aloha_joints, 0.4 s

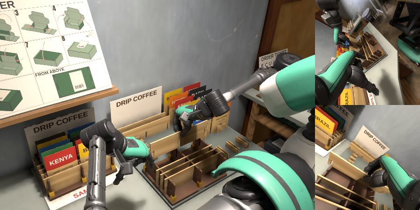R joints 111 20 -94 116 -125 91 -82, 466 46 177, 13 0 -99, 99 -2 13, 0, tips 15 41 124, 24 54 125, 5 54 125, -10 42 56, -22 42 51. L joints 77 95 -59 121 126 -72 -69, 385 284 185, 18 -1 -98, 1 100 0, 72, tips 15 12 123, 16 -106 123, 6 -44 75, -10 -40 66, -21 -39 59. Torso joints 211. Base. Camera -143 596 784, 69 -50 -52, -58 -81 2
[1.348, 1.653, -1.033, 2.120, 2.198, -1.254, -1.211, 0.75, 0.015, 0.012, 0.123, 0.016, -0.106, 0.123, 0.006, -0.044, 0.075, -0.010, -0.040, 0.066, -0.021, -0.039, 0.059, 1.930, 0.357, -1.642, 2.026, -2.181, 1.583, -1.438, 0.00, 0.015, 0.041, 0.124, 0.024, 0.054, 0.125, 0.005, 0.054, 0.125, -0.010, 0.042, 0.056, -0.022, 0.042, 0.051, 0.211, 0.000, 0.000, 0.000]

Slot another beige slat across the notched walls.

[1.348, 1.654, -1.033, 2.122, 2.198, -1.253, -1.210, 0.75, 0.015, 0.011, 0.124, 0.016, -0.106, 0.123, 0.006, -0.044, 0.075, -0.010, -0.040, 0.065, -0.021, -0.039, 0.059, 1.920, 0.352, -1.652, 2.062, -2.184, 1.601, -1.403, 0.00, 0.016, 0.059, 0.116, 0.021, 0.047, 0.121, 0.006, 0.046, 0.120, -0.010, 0.043, 0.055, -0.022, 0.041, 0.051, 0.211, 0.000, 0.000, 0.000]
